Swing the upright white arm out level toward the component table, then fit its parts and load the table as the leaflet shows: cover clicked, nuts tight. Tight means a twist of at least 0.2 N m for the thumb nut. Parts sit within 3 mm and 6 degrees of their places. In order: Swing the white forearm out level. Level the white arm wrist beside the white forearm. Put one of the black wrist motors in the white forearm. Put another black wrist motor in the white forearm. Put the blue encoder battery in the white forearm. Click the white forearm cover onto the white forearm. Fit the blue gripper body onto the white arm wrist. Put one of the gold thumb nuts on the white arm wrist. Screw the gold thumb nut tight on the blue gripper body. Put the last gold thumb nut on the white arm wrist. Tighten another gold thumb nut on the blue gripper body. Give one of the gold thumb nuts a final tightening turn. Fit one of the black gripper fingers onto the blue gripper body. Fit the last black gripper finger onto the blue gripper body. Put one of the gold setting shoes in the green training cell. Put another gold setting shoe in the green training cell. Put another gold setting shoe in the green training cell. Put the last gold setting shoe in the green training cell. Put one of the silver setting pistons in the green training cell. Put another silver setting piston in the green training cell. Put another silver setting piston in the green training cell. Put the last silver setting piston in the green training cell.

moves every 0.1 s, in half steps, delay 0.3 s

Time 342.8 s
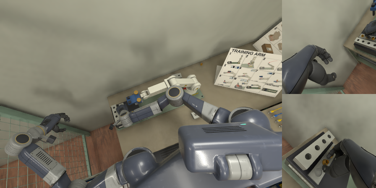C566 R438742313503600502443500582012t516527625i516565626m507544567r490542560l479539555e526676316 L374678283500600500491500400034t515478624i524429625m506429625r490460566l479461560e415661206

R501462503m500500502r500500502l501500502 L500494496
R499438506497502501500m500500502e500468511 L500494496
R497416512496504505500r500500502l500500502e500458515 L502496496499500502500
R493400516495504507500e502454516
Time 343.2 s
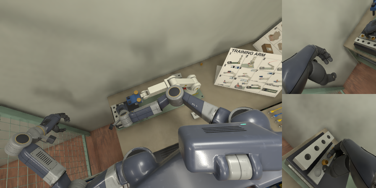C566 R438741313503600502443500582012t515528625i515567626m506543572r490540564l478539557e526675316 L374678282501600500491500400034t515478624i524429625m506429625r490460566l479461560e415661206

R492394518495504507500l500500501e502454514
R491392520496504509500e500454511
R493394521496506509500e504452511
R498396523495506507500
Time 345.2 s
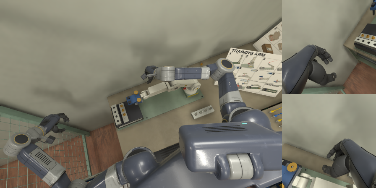C566 R492690356467594491474500597012t515528625i516567626m506543574r490540566l479539559e594667344 L373678282500600500491500400034t515478624i524429625m506429625r490460566l479461560e415660206

R599504553498516510500e582530458
R596512551499518508500e572530455
R591526551500522504500e559530456
R587540550500526500500e546532459
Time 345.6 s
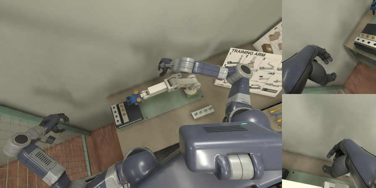C566 R510690367460591493483500599012t515528625i516567626m506543574r490540566l479539559e610672339 L373678282500600500491500400034t515478624i524429625m506429625r490460566l479461560e415660206

R584548548501528498500e539530461
R584552548501528498500e532528462
R585552546501530498500e525528463
R585554546499530497500e519526467
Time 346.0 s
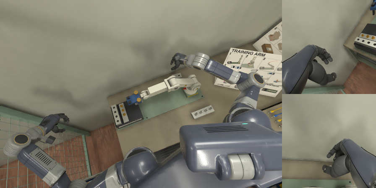C566 R532696380456590500502500600012t515528625i516567626m506543574r490540566l479539559e625680327 L373678282500600500491500400034t515478624i524429625m506429625r490460566l479461560e415660206

R584554548499530497500e516524470
R584552548501530498500e512522473
R584552548501528498500e509522475
R582554547501528498500e503522479
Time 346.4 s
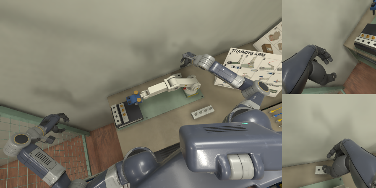C566 R548707389458590508521501598012t515528625i516567626m506543574r490540566l479539559e630685321 L373678282500600500491500400034t515478624i524429625m506429625r490460566l479461560e415660206

R578560546500526500500e499522482
R575566544502522501500e497524481
R570570544503518503500e495526482
R568572543505514504500e491526485
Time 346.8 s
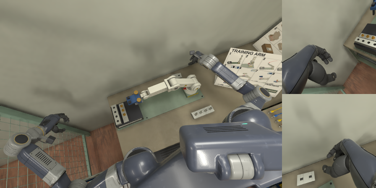C566 R566719401462591517541500591012t515528625i516567626m506543574r490540566l479539559e632690315 L373678282500600500491500400034t515478624i524429625m506429625r490460566l479461560e415660206

R566576543505514504500e490524489
R566576543504514506500e486520496
R565574542504512506500e481516503
R561572540505512504500e478512510
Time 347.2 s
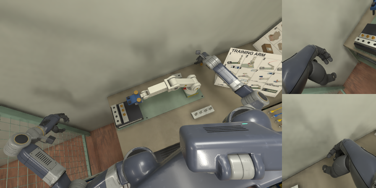C566 R583736412462589524555500584012t515528625i516567626m506543574r490540566l479539559e630696310 L373678282500600500491500400034t515478624i524429625m506429625r490460566l479461560e415660206

R551558533505512502500
R535540524504508502500
R520522513
R507506505502502501500
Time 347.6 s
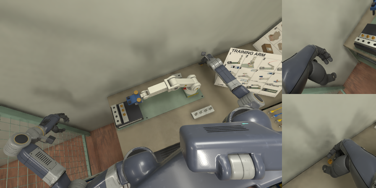C566 R597753422462587530562501578012t515528625i516567626m506543574r490540566l479539559e626699312 L373678282500600500491500400034t515478624i524429625m506429625r490460566l479461560e415660206

R503498499
hold
hold
hold
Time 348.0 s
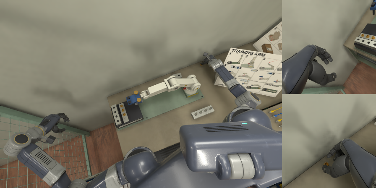C566 R600757425462587532564500577012t515528625i516567626m506543574r490540566l479539559e625699313 L373678282500600500491500400034t515478624i524429625m506429625r490460566l479461560e415660206

hold
R498500499
hold
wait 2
R503506499
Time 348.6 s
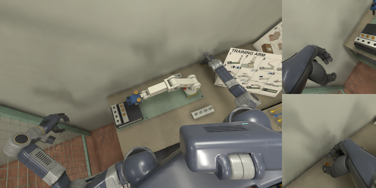C566 R600757425462587532564500577012t515528625i516567626m506543574r490540566l479539559e625700313 L373678282500600500491500400034t515478624i524429625m506429625r490460566l479461560e415660206

R504516500
R504522500
R503526499
R501522498
R502516496
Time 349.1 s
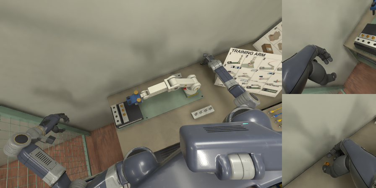C566 R601759425462587532564500577012t515528625i516567626m506543574r490540566l479539559e624700313 L373678282500600500491500400034t515478624i524429625m506429625r490460566l479461560e415660206

hold
R501502498
hold
Rt500506500i500495500
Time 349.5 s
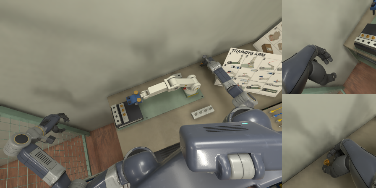C566 R601764425462587532564500577012t515528625i516567626m506543574r490540566l479539559e622701313 L373678282500600500491500400034t515478624i524429625m506429625r490460566l479461560e415660206

hold
Rt500506500i500494500
Rt500505500i500494500
Rt500505500i501494500
Rt500504498i501496498
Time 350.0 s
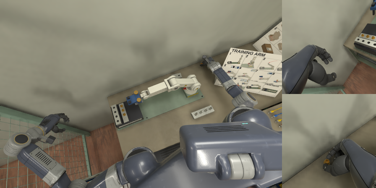C566 R601764425462587532564500577005t515533625i516562626m506543574r490540566l479539559e622701313 L373678282500600500491500400034t515478624i524429625m506429625r490460566l479461560e415660206

Rt500508497i501492497m500500497r500501498l500500498
Rt501512495i502489495r500500497l501500497
Rt501512496m500500497r500500497
Rt501512496i501489496m500500497r500500497l501501497
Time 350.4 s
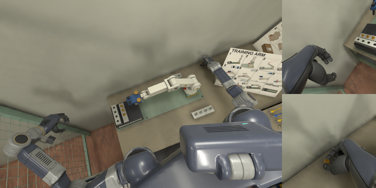C566 R601764425462587532564500577003t515534625i516560626m506544574r490540566l479539559e622701313 L373678282500600500491500400034t515478624i524429625m506429625r490460566l479461560e415660206

Ri501489497m500500497r500500497
Rm500500497r500500497l500500498
Rm500500497r500500497l500500498
R501492498
